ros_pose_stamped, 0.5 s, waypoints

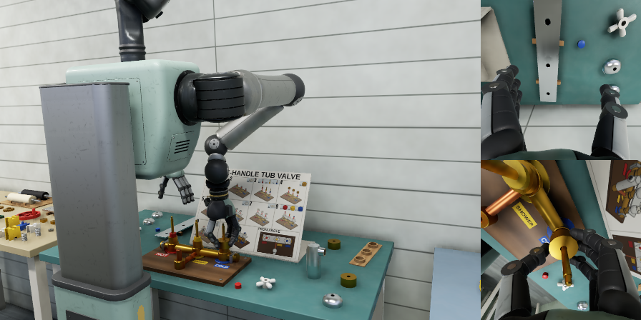R 308 -89 78, 4 -3 -100, 90 -43 5, 36, tips 0 -24 143, 23 23 145, 0 30 147, -23 11 143. L 537 269 135, 1 0 -100, 8 100 0, 126, tips 0 76 145, 23 -73 146, 0 -74 147, -23 -75 147. Base. Camera -732 -697 545, 88 45 -17, 45 -89 -4
right_pose: {position: {x: 0.3078, y: -0.0885, z: 0.0778}, orientation: {x: 0.846, y: 0.533, z: 0.009, w: 0.023}}
right_gripper: {position: 0.0365}
right_thumb: {thumb_x: 0.0000, thumb_y: -0.0238, thumb_z: 0.1432}
right_index: {index_x: 0.0230, index_y: 0.0225, index_z: 0.1452}
right_middle: {middle_x: 0.0000, middle_y: 0.0304, middle_z: 0.1467}
right_ring: {ring_x: -0.0230, ring_y: 0.0114, ring_z: 0.1429}
left_pose: {position: {x: 0.5369, y: 0.2689, z: 0.1350}, orientation: {x: 0.042, y: 0.999, z: 0.000, w: 0.005}}
left_gripper: {position: 0.1261}
left_thumb: {thumb_x: 0.0000, thumb_y: 0.0756, thumb_z: 0.1448}
left_index: {index_x: 0.0230, index_y: -0.0734, index_z: 0.1465}
left_middle: {middle_x: 0.0000, middle_y: -0.0741, middle_z: 0.1466}
left_ring: {ring_x: -0.0230, ring_y: -0.0745, ring_z: 0.1466}
base: {forward: 0.0000, left: 0.0000, turn_left: 0.000}

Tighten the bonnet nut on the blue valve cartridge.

right_pose: {position: {x: 0.3115, y: -0.0853, z: 0.0784}, orientation: {x: 0.999, y: 0.024, z: -0.003, w: 0.027}}
right_gripper: {position: 0.0216}
right_thumb: {thumb_x: 0.0000, thumb_y: 0.0100, thumb_z: 0.1261}
right_index: {index_x: 0.0230, index_y: 0.0030, index_z: 0.1391}
right_middle: {middle_x: 0.0000, middle_y: 0.0005, middle_z: 0.1367}
right_ring: {ring_x: -0.0230, ring_y: 0.0062, ring_z: 0.1415}
left_pose: {position: {x: 0.5371, y: 0.2689, z: 0.1350}, orientation: {x: 0.042, y: 0.999, z: 0.001, w: 0.005}}
left_thumb: {thumb_x: 0.0000, thumb_y: 0.0750, thumb_z: 0.1455}
left_index: {index_x: 0.0230, index_y: -0.0735, index_z: 0.1464}
left_middle: {middle_x: 0.0000, middle_y: -0.0740, middle_z: 0.1472}
left_ring: {ring_x: -0.0230, ring_y: -0.0742, ring_z: 0.1468}
